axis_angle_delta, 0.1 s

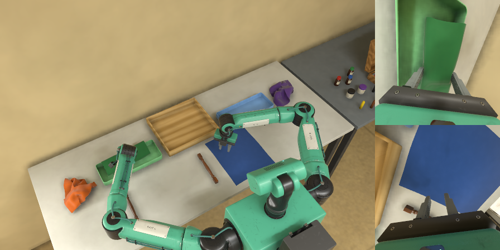R 560 -109 73, 0 -1 -100, -76 -65 1, 35. L 774 381 42, 50 3 -87, 87 5 50, 71. Base. Camera -326 536 1566, 58 -28 -77, -46 -89 -2

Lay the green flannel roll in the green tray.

right position: 0.0 0.0 0.0
left position: -0.6 -0.1 0.0; rotation: -0.36 0.93 -0.02 0.6; gripper: 6.2
base: 0.0 0.0 0.0
